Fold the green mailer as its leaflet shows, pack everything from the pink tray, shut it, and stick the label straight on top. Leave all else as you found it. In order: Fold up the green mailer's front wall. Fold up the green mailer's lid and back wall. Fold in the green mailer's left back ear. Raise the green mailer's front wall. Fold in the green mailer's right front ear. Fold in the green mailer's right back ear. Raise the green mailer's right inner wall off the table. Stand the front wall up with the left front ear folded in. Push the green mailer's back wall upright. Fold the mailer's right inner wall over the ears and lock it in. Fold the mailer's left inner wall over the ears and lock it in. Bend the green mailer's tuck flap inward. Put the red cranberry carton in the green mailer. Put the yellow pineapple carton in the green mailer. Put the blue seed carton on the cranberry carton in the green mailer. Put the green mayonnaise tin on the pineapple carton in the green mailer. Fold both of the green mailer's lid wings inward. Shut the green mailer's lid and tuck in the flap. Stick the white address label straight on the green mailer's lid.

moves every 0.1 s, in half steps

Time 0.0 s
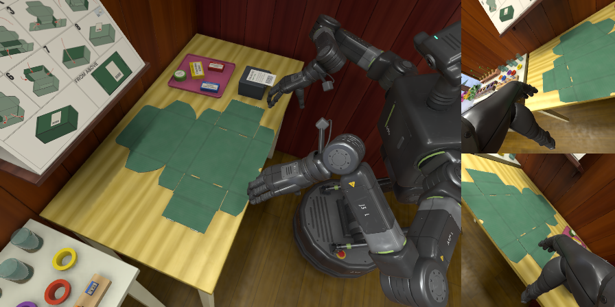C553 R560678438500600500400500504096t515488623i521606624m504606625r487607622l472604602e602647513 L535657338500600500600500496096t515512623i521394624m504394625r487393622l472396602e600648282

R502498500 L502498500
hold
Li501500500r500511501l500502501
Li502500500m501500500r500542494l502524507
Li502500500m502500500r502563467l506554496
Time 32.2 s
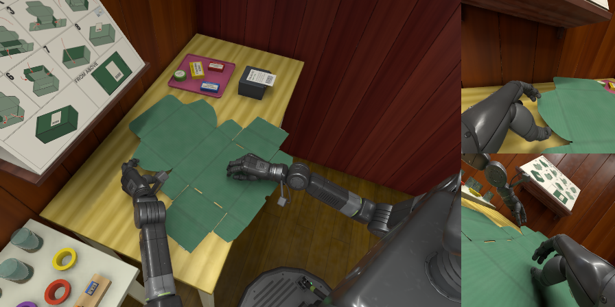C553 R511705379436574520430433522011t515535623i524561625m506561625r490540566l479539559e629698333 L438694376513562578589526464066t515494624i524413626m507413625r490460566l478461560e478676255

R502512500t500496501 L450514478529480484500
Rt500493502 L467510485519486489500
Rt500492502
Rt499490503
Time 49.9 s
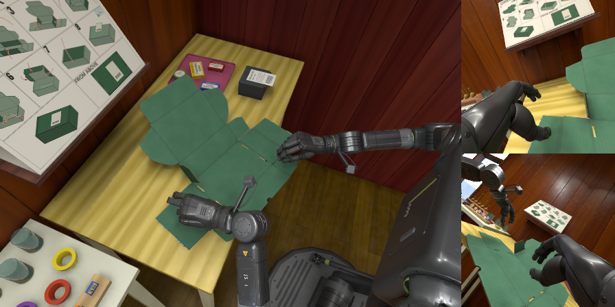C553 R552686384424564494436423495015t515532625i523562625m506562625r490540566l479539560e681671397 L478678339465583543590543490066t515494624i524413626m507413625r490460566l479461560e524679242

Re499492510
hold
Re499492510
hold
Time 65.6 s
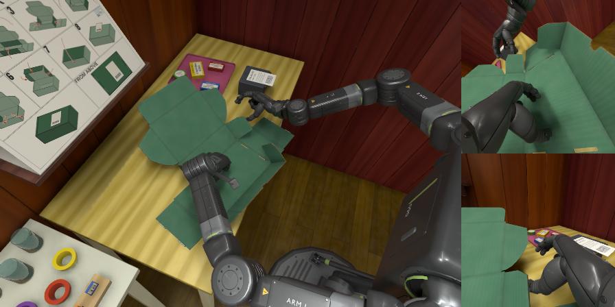C553 R521690441428569506471462588063t515508624i523586625m506587625r490540566l479539560e636643424 L499707378497600503455502411068t515496624i523413625m506414625r490459563l479461557e511655284

R489480431515532493500 L501530492r500500501l500500501
R483490432515534491500t502498500 Lt500494500i500502500
R475496434515534489500e412524471 Lt500491500i500503500m500502500r500500499l500500499
R467504441513536489500t500498500e397526458 Lr500500497l501499498
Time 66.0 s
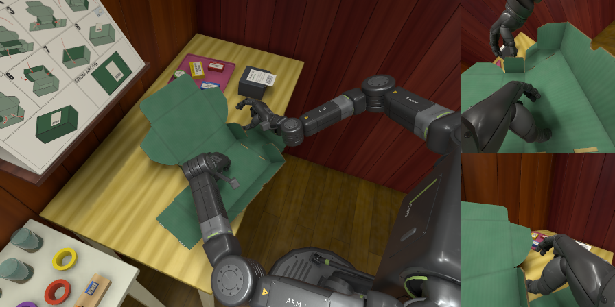C553 R519688429437571529489454588064t517507624i523586625m506587625r490540566l479539560e623647420 L499707378497600503455501411068t515496624i523413625m506414625r490459564l478461558e511655284

R458508451513534491500e394528447 Ll501499498
R451520460509526493500t500498500e406528444 Lt500493501i500503500m501500500r500499498l501500498
R448528470506514494500t500498500e424524450 Lt500494501i501502500m500499500l500500499
R451534484502506498500t499498500e445520458 Lr500500501l500500501
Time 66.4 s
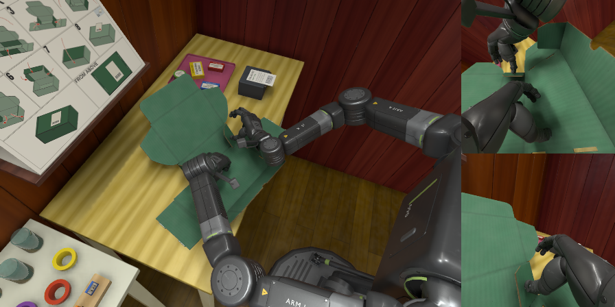C553 R510691421447572545503449586065t516506624i523586625m506587625r490540566l479539560e604652410 L499707378497600503455501411067t515496624i523412625m506415625r490459561l479460555e511655284

R458538493 Lt500495500m500499500
R474524498 Li500501500r500500502
R490510499 Lt499496500m500499500r500500502l500501501
Rt500500501 Ll500501501
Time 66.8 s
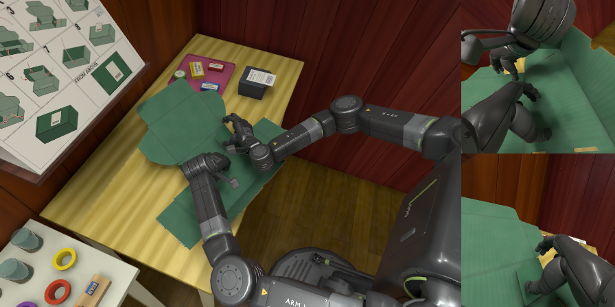C553 R505696420447572545503449586066t515505624i523586625m506587625r490540566l479539560e599655405 L499707378497600503455501411068t515496624i523412625m506415625r490459563l478460556e511655284

R502498502 Ll501501501
R516484505 Lr500500501l501500501
R531470508t499501500
R541464515500496502500 Ll500500501
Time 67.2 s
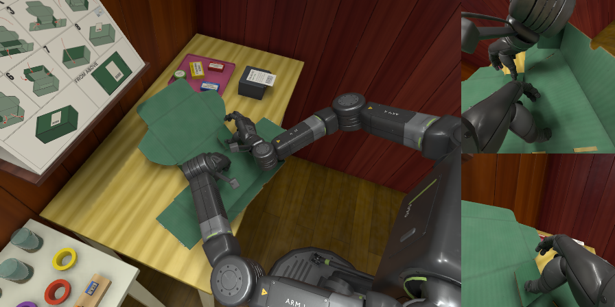C553 R508693421447572545503449586066t515506625i523586625m506587625r490540566l479539560e602653408 L499707378497600503455501411068t515496624i523412625m506414625r490459564l479461558e511655284

R542470521496490502500t499501499
R540478531494482506500e570472548
R535486537491476507500t500500499
R531494539489474507500
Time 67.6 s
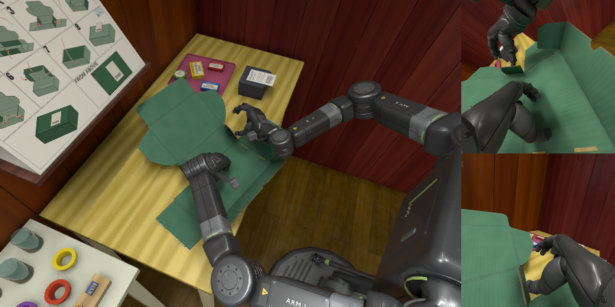C553 R516688426440571536495452588064t514507624i523586625m506587625r490540566l479539560e616649417 L499707378497600503455501411068t515496624i523412625m506414625r490459565l479461559e511655284

R525502536490476505500
R523504536492480505500
R521504534494484504500
R514502521496490502500
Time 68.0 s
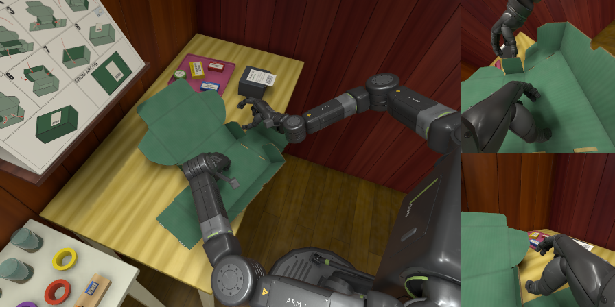C553 R521688432434571523485457589065t515507624i523586625m506587625r490540566l479539560e630646422 L499707378497600503455501411068t515496624i523412625m506414625r490459565l479461559e511655284

hold
hold
hold
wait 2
R496502502
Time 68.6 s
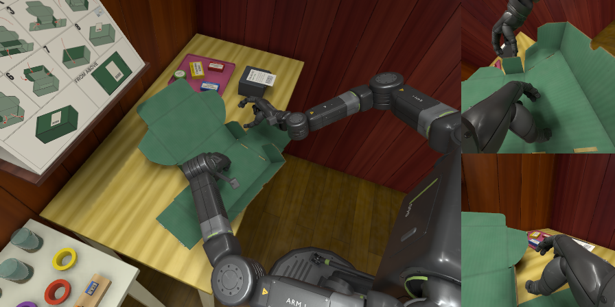C553 R522688434433571520482458589065t515507624i523586625m506587625r490540566l479539560e631645423 L499707378497600503455501411068t515496624i523412625m506414625r490459565l479461559e511655284

hold
hold
hold
R522484506510488497500t500507500i500494500m500494499e533478513
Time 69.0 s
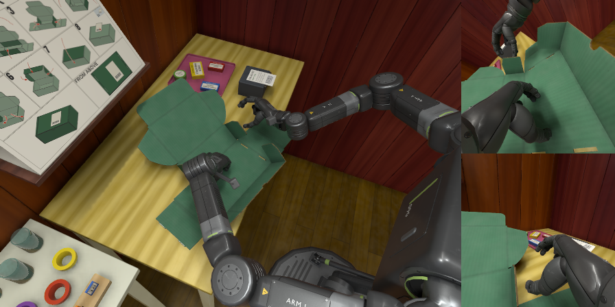C553 R522689434433571520482457589064t515507624i523586625m506586625r490540566l479539560e631645422 L499707378497600503455501411068t515496624i523412625m506414625r490459565l479461559e511655284

R547470510521476494500t500512500i500488500m500489499
R561468511527470492500t501506500i500498500m500498500
R560478501527468492500t501514499i500494500m500495500r500500498l500500498
R557492490527468492500t500502500r499500500l501500500
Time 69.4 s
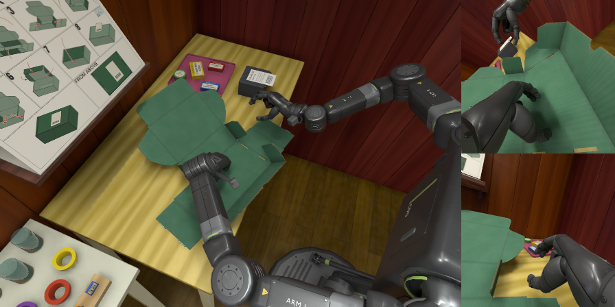C553 R535683436432571519462444573042t515521624i523577625m506578625r490540565l479539559e646639425 L499707378497600503455501411068t515496624i523412625m506414625r490459565l479461559e510655284

R554506480525470492500t500501500l500500501
R552518472525470492500t500504500i500497500m500497500r500501500l500500501
R553524466525470492500t501516498i500493499m500493499r500500497l500500498e557486492
R555528464525470490500t500501500i500499500m500499500r501500500l501500500
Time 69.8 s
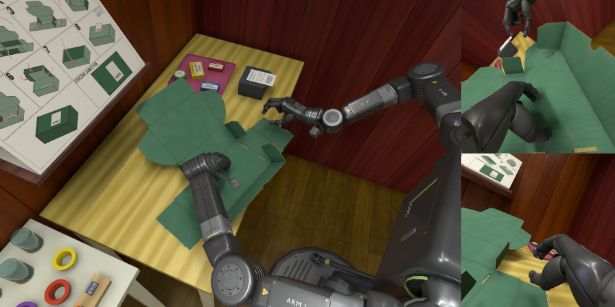C553 R546687429432571518445435552027t516529623i523571625m506572624r490540564l479539558e660636424 L499707378497600503455501411068t515496624i523412625m506414625r490459565l479461559e511655284

R553526464527470492500t500493501i500502501r500500501l500500501
R553528464525468492500i500504501l500500501
R553528464525468492500i500502500
R553526466525470490500
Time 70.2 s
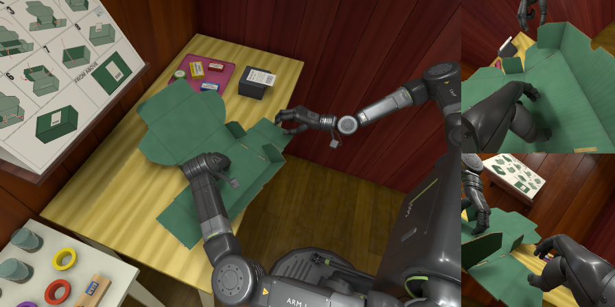C553 R558692422433572516432431526040t515519624i523574626m506574625r490540566l479539560e670634422 L499707378497600503455501411068t515496624i523412625m506414625r490459565l479461559e511655284

R553528464527470490500
R551536466525470492500
R545548469523472494500
R525562484514482495500
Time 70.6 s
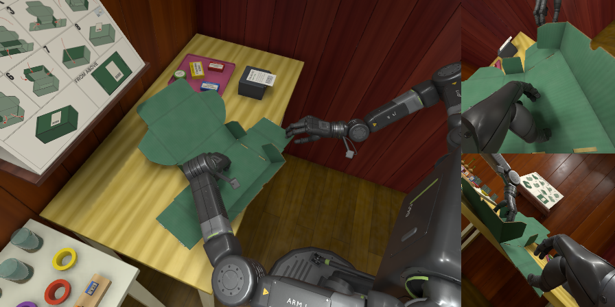C553 R569700416433573516426433500040t515519624i523575625m506574625r490540566l479539560e677632420 L499707378497600503455501411068t515496624i523412625m506414625r490459565l479461559e511655284

R504570496
R481550513e463524511
R468522524
R461502531
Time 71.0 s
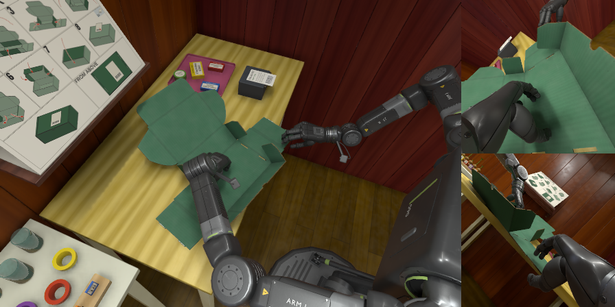C553 R565709419434573516426433498040t515519624i523575625m506574625r490540566l479539560e671637421 L499707378497600503455501411068t515496624i523412625m506414625r490459565l479461559e511655284

R464494527
R470464520500498500500
R479432508502498500500
R482414499502498502500
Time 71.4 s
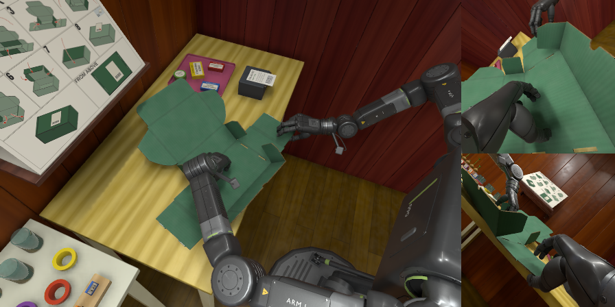C553 R561700422433573515426433497042t517517625i523575625m506574625r490540566l479539560e671635422 L499707378497600503455501411068t515496624i523412625m506414625r490459565l479461559e510655284

R479412488502496504500t498502500
R472418478504494504500
R466422467504494504500t497503500
R461432457504494504500t498504499
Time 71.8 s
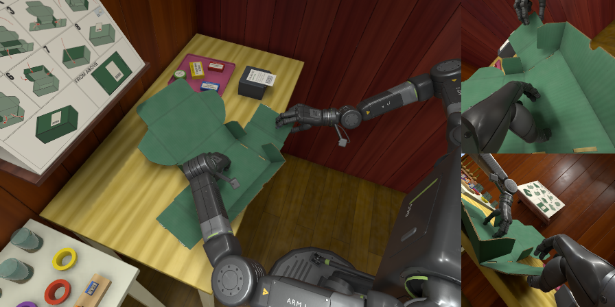C553 R555684416431570514428431493042t515517625i523575625m506574625r490540566l479539560e674631421 L499707378497600503455501411068t515496624i522412625m506414625r490459565l479461559e511655284

R456438450502494504500
R450450444502494504500t499504499e465496513
R447458440502496504500t500504500
R445472437502496504500t500504500
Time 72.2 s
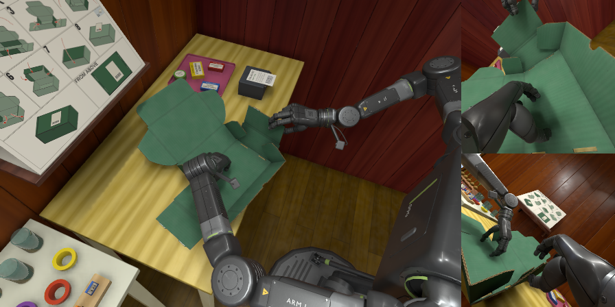C553 R546674405428568513431429490040t514519624i523575625m506574625r490540566l479539560e667630424 L499707378497600503455501411068t515496624i523412625m506414625r490459565l479461559e510655284

R447484440502496502500
R448494444
R457502455t501503500
R494502496e494498502
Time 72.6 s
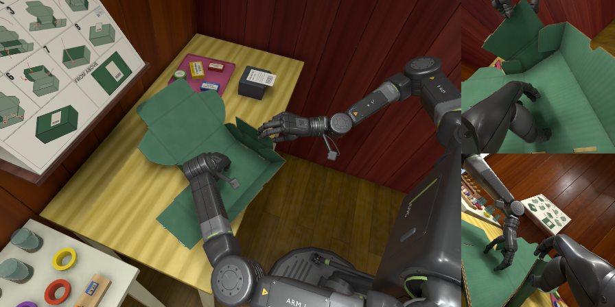C553 R537673394427568512431428488040t512519625i523575625m506575625r490540566l479539560e655633426 L499707378497600503455501411068t515496624i523412625m506414625r490459565l479461559e510655284

R533502541t503503499e551488492
R553508566498502498500m500499500e575486486
R553520566498504498500t502501499
R547528560498504496500t502500500
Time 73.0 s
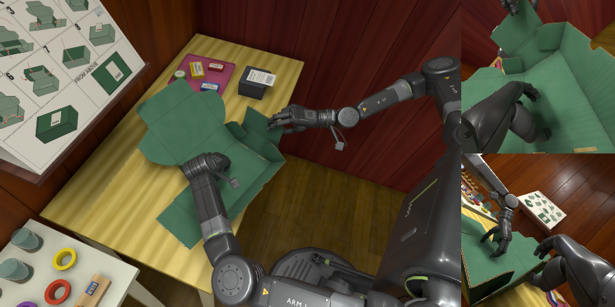C553 R548675407428568513431429490037t515522623i523575625m506574625r490540566l479539560e667630424 L499707378497600503455501411068t515496624i523412625m506414625r490459565l479461559e511655284

R542534553498504496500t501499500
R533538545498504496500t500498501
R525540534498504496500t499498501
R524538526498504496500t499498501
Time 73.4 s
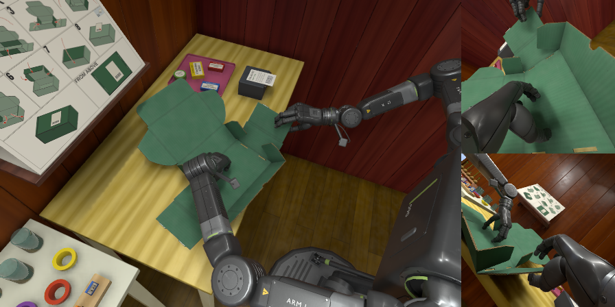C553 R555683416430570514429430492039t515520624i523575625m506574625r490540566l479539560e673631421 L499707378497600503455501411068t515496624i523412625m506414625r490459565l479461559e511655284

R529536518498504498500
R542530497498502498500
R548520476498502498500
R523498460492508495500
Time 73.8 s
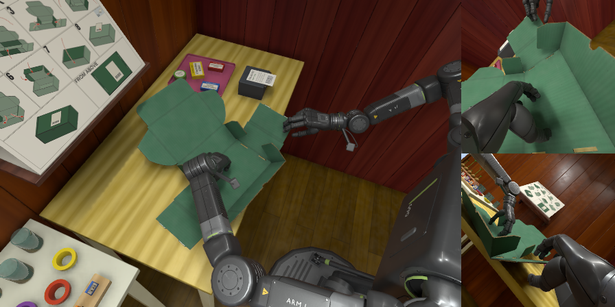C553 R564688414431571515428431495040t515519625i523575625m506574625r490540566l479539560e678630419 L499707378497600503455501411068t515496624i523412625m506414625r490459565l479461559e510655284

R488478453487516491500
R464470445483520489500
R459476437481522486500e450508520
R457486430479524484500
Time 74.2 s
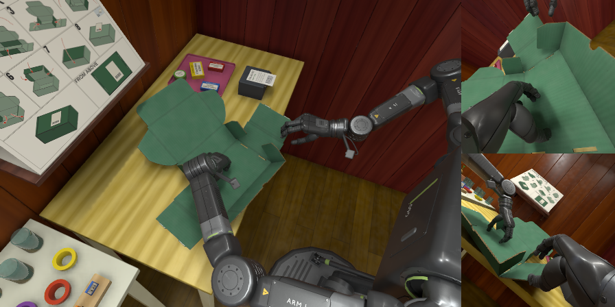C553 R558683402439578515423438514040t515519625i523575625m506574625r490540566l479539560e674631421 L499707378497600503455501411068t515496624i522412625m506414625r490459565l479461559e511655284

R458496426477524484500
R460506425477526484500
R460508425477526484500
R460508423477526484500e369540504
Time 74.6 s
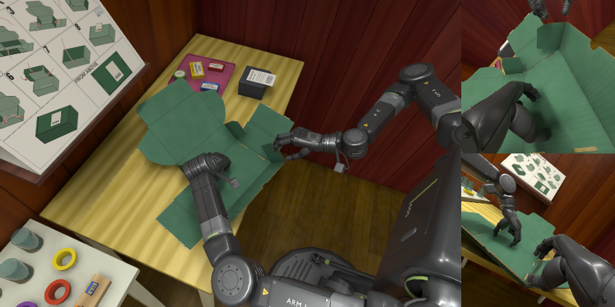C553 R551684386451586511422450538040t515519625i523575625m506574625r490540566l479539560e653638425 L499707378497600503455501411068t515496624i523412625m506414625r490459565l479461559e511655284

R460508423477526484500e364538493
R458506424479526484500e363540479
R458506426479526484500e368542466
R465506435481522486500e393536463
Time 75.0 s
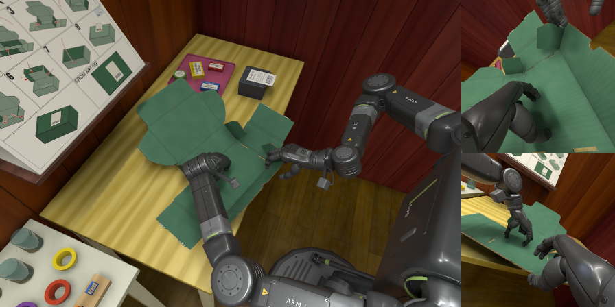C553 R544686370462592505426466558040t515519625i523575625m506574625r490540566l479539560e626646421 L499707378497600503455501411068t515496624i523412625m506414625r490459565l479461559e511655284

R481502464
R493500489496504498500
hold
hold
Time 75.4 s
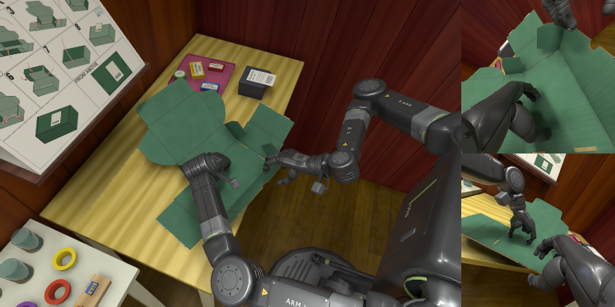C553 R543686367464593503427470562040t515519625i523575625m506574625r490540566l479539560e618648418 L499707378497600503455501411068t515496624i523412625m506414625r490459565l479461559e510655284

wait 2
R496500498 L499530490 B500500498
R494500494500498500500 L495530482500498498500 B501500495
R493500489500496500500 L494530473500496498500 B502501490
R491500485500494498500 L491530467502494498500 B504501486
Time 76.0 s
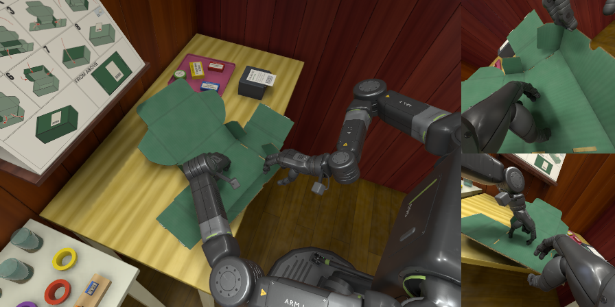C553 R543686367463593503427469562040t515519625i523575625m506574625r490540566l479539560e619649418 L499707378497600503455501411068t515496624i523412625m506414625r490459565l479461559e509655283

R489500481500494498500 L489530463502494498500 B504501483
R488500479500492500500 L487530459500494498500 B505501480
R488502479500492500500 L487530457500492498500t500497501r500500501 B505502479
R488500477500492500500 L488530455500492498500 B505502478
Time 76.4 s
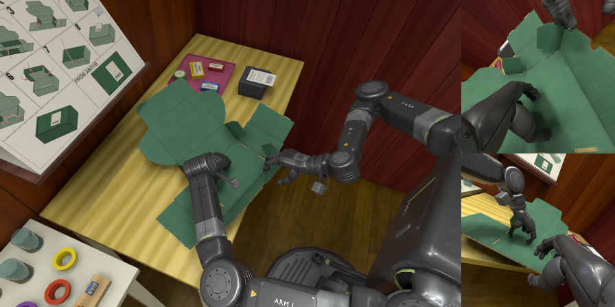C553 R543686367464593504427469562040t515519625i523575625m506574625r490540566l479539560e621650417 L499707378496600503455501411069t515497624i523413625m506414625r490459565l479461559e504657282

R488500477500492500500 L486530455500492498500 B505501479
R488500479500492500500e482496495 L487530457500494498500 B505501480
R489500483500494500500 L489530463500494498500t500495501 B504501483
R491500487500496500500 L490530469t500494501r500500499 B503501487
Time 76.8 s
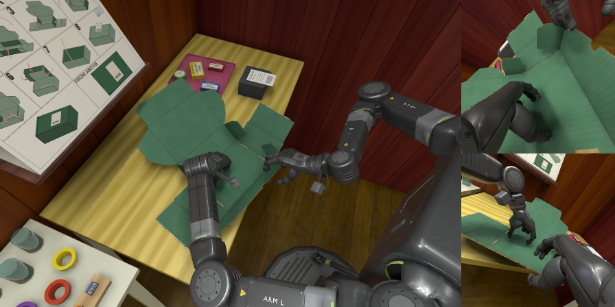C553 R543686368464593504428469562040t515519625i523575625m506574625r490540566l479539560e622649416 L500707379497600503454501411069t515498624i523414625m506414625r490459565l479461559e500657281

R495500488500496500500 L494530475500496498500t500492500i501500500m500501500l500500499 B502501490
L497530484t500490500i501501500m500502500r500500498l500499498
Lr500500497
Lt500491501r500500497l501499498
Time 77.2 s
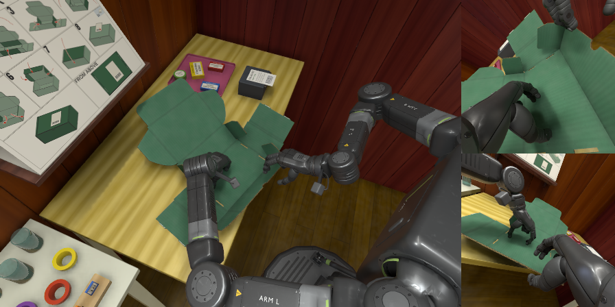C553 R543686367464593504428469562040t515519625i523575625m506574625r490540566l479539560e622650416 L499707378497600503455501411068t515497624i523413625m506415625r490459564l478460557e498657281

Lt500493501i500502501m500500501
Lt500494501
Lm500499500r500500501l500501501
L501530492t500495500i501500500
Lr500500502
Lt500494500l500500501
hold
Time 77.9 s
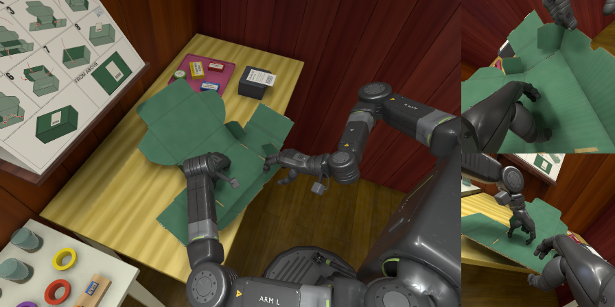C553 R543686367464593504428469562040t515519625i523575625m506574625r490540566l479539560e623650416 L499707378497600503455501411068t515497624i523413625m506414625r490459563l479461557e498657281

hold
R491522507t500506500i500495500m500496500 L500514498t500496500
R485542513 L500528494t500496501r500500501
R483554517t500506500i500495500m500496500 L500530494l501500501
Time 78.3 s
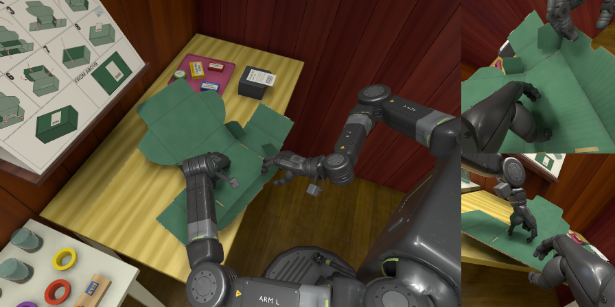C553 R541692369464593504428469562031t515524625i523570625m506571625r490540566l479539560e623652415 L499707378497600503455501411068t516497624i524413625m506414625r490459564l478461558e498657281

R485548515498498500500t500505500i500495500m500496500e510512497
R489532509t500505500i500495500m500496500
R494512504t500505500i500495500m500496500
Rt500505500i500495500m500496500 Lt499494500i500501500
